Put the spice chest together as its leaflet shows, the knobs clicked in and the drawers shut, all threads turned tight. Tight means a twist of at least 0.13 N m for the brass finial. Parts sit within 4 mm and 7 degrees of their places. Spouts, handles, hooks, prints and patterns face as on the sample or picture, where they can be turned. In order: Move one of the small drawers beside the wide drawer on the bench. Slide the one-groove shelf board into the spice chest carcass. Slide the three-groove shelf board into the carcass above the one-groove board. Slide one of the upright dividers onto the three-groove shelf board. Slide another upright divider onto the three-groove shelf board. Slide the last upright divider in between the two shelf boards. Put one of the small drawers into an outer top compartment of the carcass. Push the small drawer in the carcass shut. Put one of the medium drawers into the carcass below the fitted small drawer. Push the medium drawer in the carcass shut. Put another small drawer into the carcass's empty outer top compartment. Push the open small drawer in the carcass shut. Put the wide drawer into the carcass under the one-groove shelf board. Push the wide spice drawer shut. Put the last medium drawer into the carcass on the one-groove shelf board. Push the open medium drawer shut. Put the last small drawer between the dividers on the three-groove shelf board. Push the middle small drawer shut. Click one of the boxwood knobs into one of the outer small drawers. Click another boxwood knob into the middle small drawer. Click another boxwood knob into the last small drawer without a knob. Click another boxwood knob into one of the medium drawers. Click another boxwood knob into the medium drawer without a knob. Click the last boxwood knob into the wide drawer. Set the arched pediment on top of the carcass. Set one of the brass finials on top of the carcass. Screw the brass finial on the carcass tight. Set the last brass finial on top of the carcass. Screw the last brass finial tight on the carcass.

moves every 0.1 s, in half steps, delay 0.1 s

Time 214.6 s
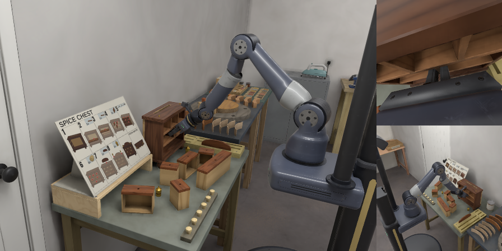C521 R486642595429564529538500593008e560529555

R494498502500500502513
R500498500
hold
R508498498
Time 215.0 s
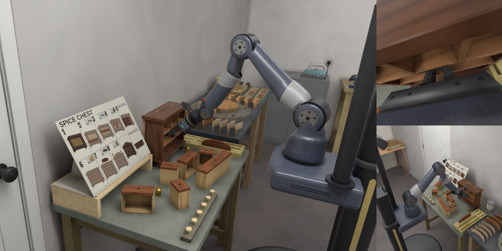C521 R486642595429564529538500593021e560529555

R520482491
R537468481502500500508
R550464452502502494500
R553470422500502488511
